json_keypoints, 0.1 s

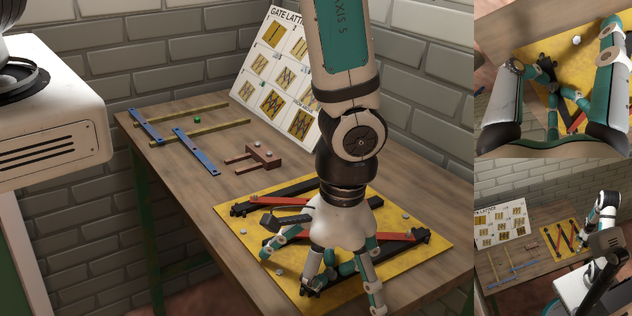R 421 -225 19, 0 0 -100, 97 23 0, 27, tips 0 -22 132, 100 -32 140, 12 17 132, -13 18 132, -99 -32 140. Base. Camera 40 -538 512, 48 71 -52, 83 -56 0
{"arm": {"points": [421.7, -224.3, 138.9, 398.4, -230.2, 19.0, 444.5, -219.1, 18.9], "thumb": [0.0, -22.1, 132.3], "index": [99.8, -32.5, 139.7], "middle": [12.2, 17.3, 132.1], "ring": [-13.1, 17.5, 132.4], "little": [-98.5, -31.7, 140.0]}, "base": [0.0, 0.0, 0.000]}

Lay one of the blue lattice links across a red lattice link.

{"arm": {"points": [421.8, -224.0, 149.5, 397.8, -230.1, 29.6, 445.5, -218.6, 29.5], "thumb": [0.0, -22.6, 132.2], "index": [109.7, -35.4, 132.3], "middle": [13.0, 18.8, 132.1], "ring": [-13.2, 17.7, 132.5], "little": [-109.9, -35.7, 131.6]}}
